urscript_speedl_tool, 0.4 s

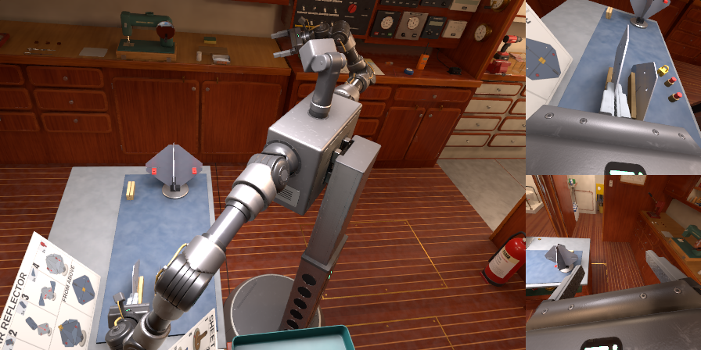R 131 601 1603, -94 35 1, -12 -34 93, 110. L -275 1090 625, -15 47 87, 99 0 17, 1. Base. Camera 2018, 8 64 76, 99 -13 0

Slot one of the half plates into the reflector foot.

speedl(in_tool([0.000, 0.000, 0.000, 0.00, 0.00, 0.00]), a=5) # right
rq_move(0) # right
speedl(in_tool([0.026, 0.001, -0.012, 0.00, 0.00, 0.00]), a=5) # left
rq_move(255) # left
set_base([0.000, 0.000, 0.000])
